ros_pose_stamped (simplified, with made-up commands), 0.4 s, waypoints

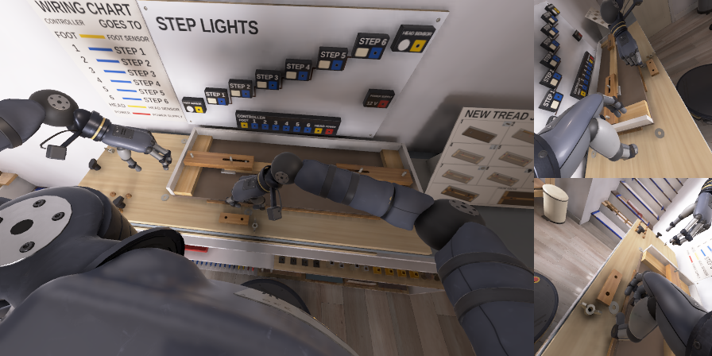R 323 201 918, 0 0 -100, -34 94 0, 21, tips 17 22 107, 17 72 107, 6 43 74, -10 40 66, -21 39 60. L 280 484 1016, -1 2 -100, -59 81 2, 62, tips 15 -8 125, 23 -85 126, 7 -85 126, -10 -40 66, -21 -39 60. Base. Head 26 56. Camera 114 32 1469, 50 25 -83, 44 -90 0
right_pose: {position: {x: 0.3228, y: 0.2006, z: 0.9181}, orientation: {x: 0.171, y: -0.985, z: 0.002, w: 0.003}}
right_gripper: {position: 0.0212}
right_thumb: {thumb_x: 0.0166, thumb_y: 0.0218, thumb_z: 0.1066}
right_index: {index_x: 0.0167, index_y: 0.0725, index_z: 0.1073}
right_middle: {middle_x: 0.0063, middle_y: 0.0434, middle_z: 0.0741}
right_ring: {ring_x: -0.0097, ring_y: 0.0401, ring_z: 0.0660}
right_little: {little_x: -0.0214, little_y: 0.0391, little_z: 0.0596}
left_pose: {position: {x: 0.2796, y: 0.4838, z: 1.0161}, orientation: {x: 0.308, y: -0.951, z: -0.009, w: 0.002}}
left_gripper: {position: 0.0616}
left_thumb: {thumb_x: 0.0152, thumb_y: -0.0084, thumb_z: 0.1247}
left_index: {index_x: 0.0234, index_y: -0.0849, index_z: 0.1256}
left_middle: {middle_x: 0.0067, middle_y: -0.0850, middle_z: 0.1256}
left_ring: {ring_x: -0.0097, ring_y: -0.0403, ring_z: 0.0661}
left_little: {little_x: -0.0210, little_y: -0.0394, little_z: 0.0595}
base: {forward: 0.0000, left: 0.0000, turn_left: 0.000}
head: {pan: 0.455, tilt: 0.977}

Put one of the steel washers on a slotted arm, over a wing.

right_pose: {position: {x: 0.3230, y: 0.1999, z: 0.9168}, orientation: {x: 0.170, y: -0.985, z: 0.001, w: 0.001}}
right_gripper: {position: 0.0216}
right_thumb: {thumb_x: 0.0168, thumb_y: 0.0219, thumb_z: 0.1063}
right_index: {index_x: 0.0167, index_y: 0.0728, index_z: 0.1073}
right_middle: {middle_x: 0.0063, middle_y: 0.0431, middle_z: 0.0738}
right_ring: {ring_x: -0.0096, ring_y: 0.0402, ring_z: 0.0652}
right_little: {little_x: -0.0212, little_y: 0.0396, little_z: 0.0589}
left_pose: {position: {x: 0.2439, y: 0.5112, z: 1.0172}, orientation: {x: 0.510, y: -0.860, z: -0.003, w: 0.000}}
left_thumb: {thumb_x: 0.0152, thumb_y: -0.0087, thumb_z: 0.1247}
left_index: {index_x: 0.0234, index_y: -0.0851, index_z: 0.1256}
left_middle: {middle_x: 0.0066, middle_y: -0.0852, middle_z: 0.1257}
left_ring: {ring_x: -0.0098, ring_y: -0.0402, ring_z: 0.0658}
left_little: {little_x: -0.0208, little_y: -0.0394, little_z: 0.0596}
head: {pan: 0.452, tilt: 0.978}
